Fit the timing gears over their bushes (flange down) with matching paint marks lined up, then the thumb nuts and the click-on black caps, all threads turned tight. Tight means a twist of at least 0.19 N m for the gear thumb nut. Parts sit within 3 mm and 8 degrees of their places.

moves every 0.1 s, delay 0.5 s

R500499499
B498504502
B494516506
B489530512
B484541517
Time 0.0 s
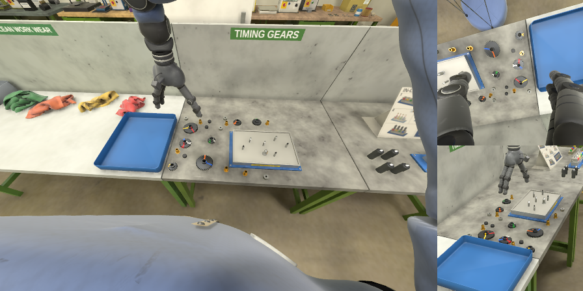C554 R456597367499600500406499535152t500408677i515590678m485590678e559482337

B480548520
B480550521
B481546519
B484538516
B490526511
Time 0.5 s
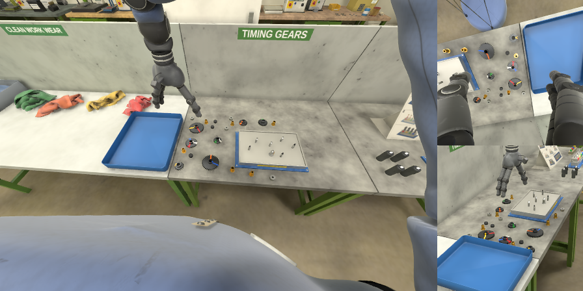C554 R455596367498600500406498535152t500408677i515590678m485590678e560482336

B496513506
hold
hold
hold
hold
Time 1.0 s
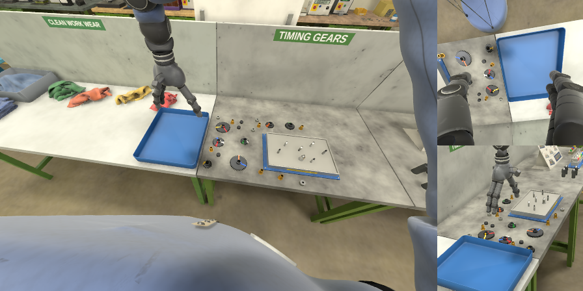C554 R457597367500600500406500535152t500408677i515590678m485590678e563482336

R496499498
hold
hold
hold
hold
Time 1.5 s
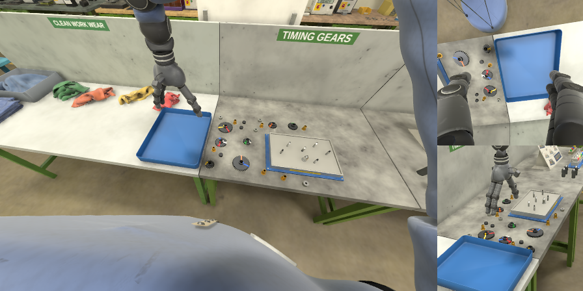C554 R456597367499600500406499535152t500408677i515590678m485590678e559482337

R502503499t500503500i500497500m500497500
R504508499t500512500i500489500m500489500
R508514499500502500500i500489500m500489500
R511518499500504500500t500510499i500490499m500490499
R515524500500507500500t500508499i500490499m500490499
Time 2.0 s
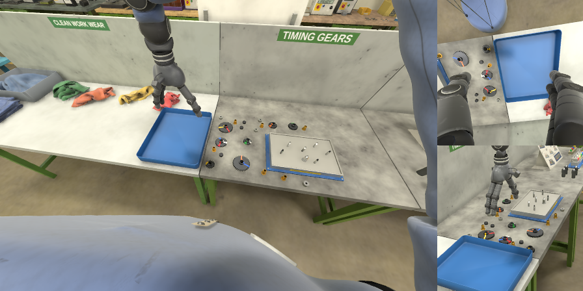C554 R456597367499600500406499535152t500408677i515590678m485590678e559482337

R518529500500510500500t500507500i500489500m500489500
R519532499500511500500t500506500i500488500m500488500e516520508
R519533499500512500500t500506500i500488500m500488500e516522508
R519533499501513499500t500507500i500488500m500488500
R520534500501513499500t500508500i500488500m500488500
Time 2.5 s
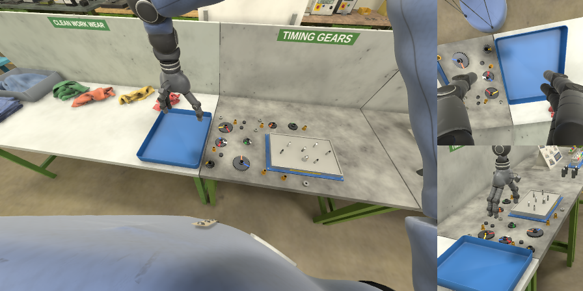C554 R461604367499600500408499539132t500422677i515576678m485576678e562486339

R520534500500513500500t500508500i500488500m500488500
R519533500500512500500t500509500i500488500m500488500e518525506
R519533500500512500500t500509500i500488500m500488500e516524505
R519533499500513500500t500510500i500488500m500488500e516526505
R519533499501513499500t500509500i500488500m500488500e516528505
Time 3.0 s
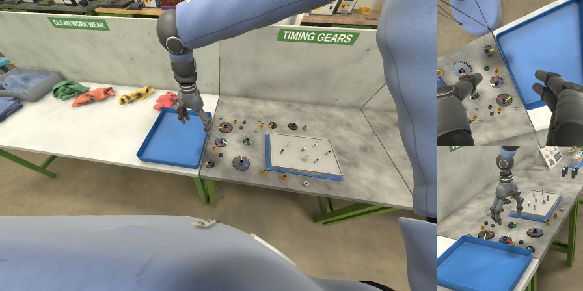C554 R471623367500600500419499559103t500433677i515558678m485558678e571498343

R519533500501512499500t500511500i500488500m500488500e515527504
R517533500500511500500t500512500i500488500m500488500e514526503
R514532499500509500500t500512500i500495500m500495500e511526503
R510528499500506500500t500512500i500495500m500495500e509521502
R506523499501503500500t500512500
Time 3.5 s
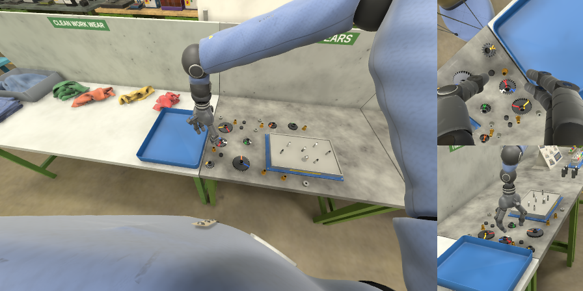C554 R482642368499600500436500577070t500447677i515540678m485540678e580512347

R503516500t500503499
R500510499t500511496i500489497m500489497
R499506500500500500500t500502500i500499500m500499500
R499503500t500511498i500493498m500493498
R499501499t500499502i500505501m500505501
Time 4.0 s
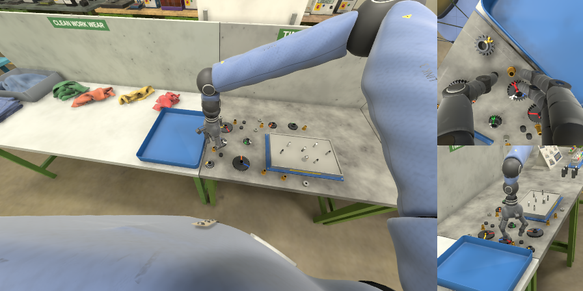C554 R490659368499600500450500587040t500465677i515527678m485527678e586525348

Rt500499501
hold
hold
hold
hold
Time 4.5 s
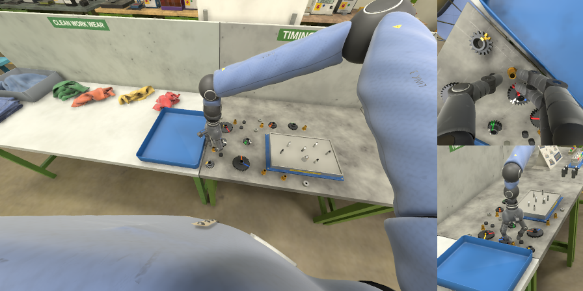C554 R491664368499600500450500587022t500476675i515520677m485520677e586529349

hold
R498499500
R498498499
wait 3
R498504500
R497508501t500503500i500497500m500497500
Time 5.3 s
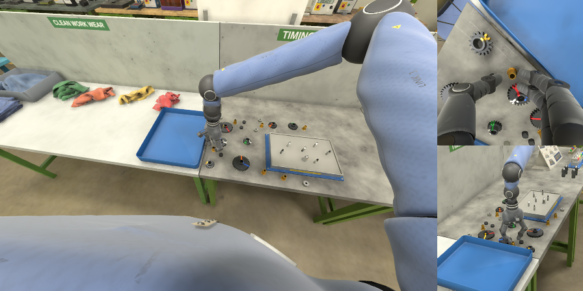C554 R491664368499600500450499587030t500473676i515525678m485525678e586530349

R498511500t500504500i500496500m500496500
R499511499
R499508499t500504500i500496500m500496500
R499504500t500504500i500496500m500496500
R500502499t500504500i500496500m500496500
Rt500504500i500496500m500496500
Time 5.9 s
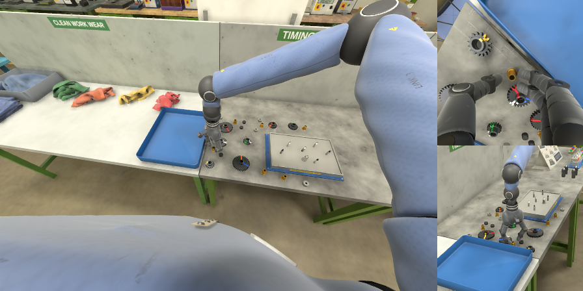C554 R490666368499600500450500587029t500474676i515525678m485525678e586531350

Rt500504500i500496500m500496500
Rt500504500i500496500m500496500
Rt500504500i500496500m500496500
Rt500499500i500496500m500499500
R499499500t500501500i500499500
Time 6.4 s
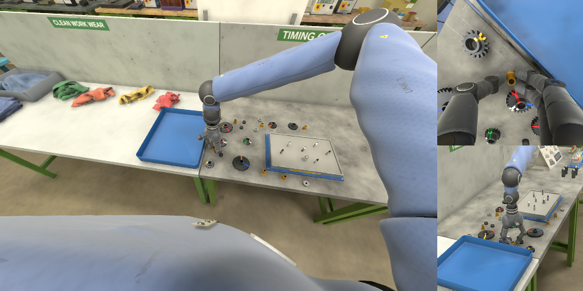C554 R490670368500600500450500587016t500480676i515519678m485519678e585534350

R499498500t500505498i500498499m500497499
R499496499t500509497i500496498m500494498
R503488499t500506497i500497498m500495498e505491498
R510481498t500506498i500496498m500494498e513484495
R525479496500499500500e526484491
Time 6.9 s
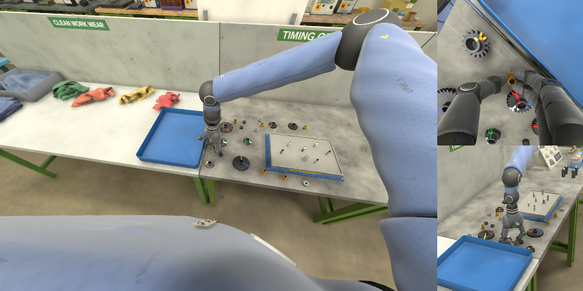C554 R490670368499600500450499587008t500484677i515514678m485515678e585534350

R541481494500496500500i500496499e539484486
R553484494500493500500e549482481
R557488493499490500500e551485478
R558489493499488500500t500507497i500495498m500493497e551486475
R557490493499488500500m500492497e549486473
